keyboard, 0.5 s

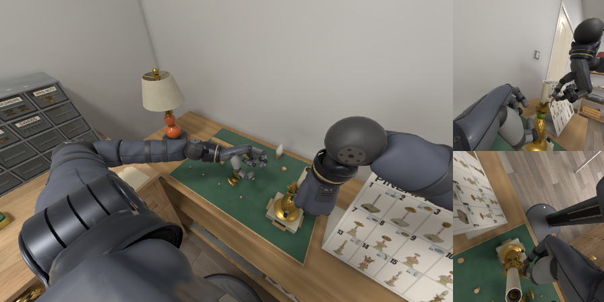R 212 376 221, 8 77 63, -8 64 -77, 0, tips 15 38 124, 16 55 126, 6 44 72, -10 40 64, -22 39 58. L 104 402 305, 67 47 -57, -74 47 -48, 13, tips 17 -27 106, 18 -67 108, 6 -43 74, -10 -40 66, -21 -39 59. Base. Camera 612, 0 71 70, 100 0 0

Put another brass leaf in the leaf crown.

R> d6 f1 w6 i1 e2
